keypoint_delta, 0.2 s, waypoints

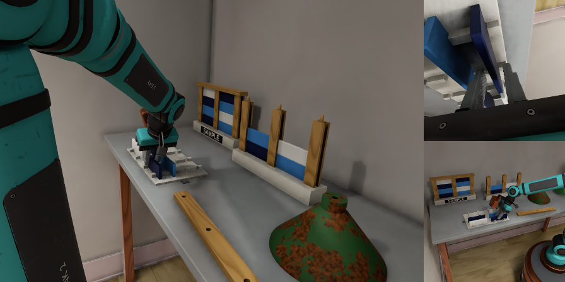R -171 325 820, -26 86 43, -86 0 -50, 26. Base. Camera 371, 1 30 95, 100 -5 0

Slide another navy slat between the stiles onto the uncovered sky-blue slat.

R498504502500500501500500501 B500500500
